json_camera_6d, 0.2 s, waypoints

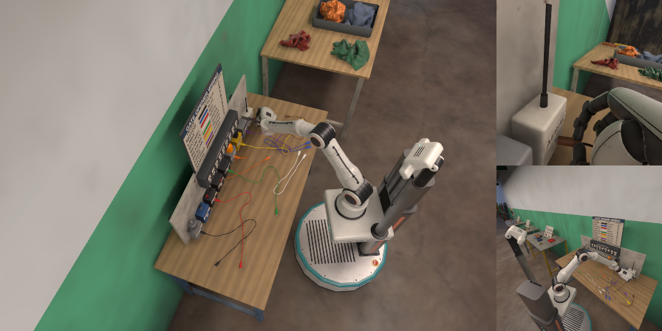R 60 -290 2221, -31 22 92, 34 -88 33, 0, tips 25 57 153, 33 78 157, 9 64 89, -15 61 79, -31 59 72. Base. Camera 1819, -5 -50 -87
{"arm": {"position": [0.060, -0.290, 2.221], "rotation": [-0.886, -0.417, -0.202, 0.340, -0.882, 0.327], "gripper": 0.000, "thumb": [0.025, 0.057, 0.153], "index": [0.033, 0.078, 0.157], "middle": [0.009, 0.064, 0.089], "ring": [-0.015, 0.061, 0.079], "little": [-0.031, 0.059, 0.072]}, "base": [0.000, 0.000, 0.000]}

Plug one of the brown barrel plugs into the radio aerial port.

{"arm": {"position": [0.054, -0.287, 2.219], "rotation": [-0.895, -0.396, -0.206, 0.319, -0.890, 0.326], "gripper": 0.000, "thumb": [0.026, 0.071, 0.147], "index": [0.029, 0.061, 0.148], "middle": [0.009, 0.064, 0.089], "ring": [-0.015, 0.061, 0.079], "little": [-0.030, 0.059, 0.073]}, "base": [0.000, 0.000, 0.000]}
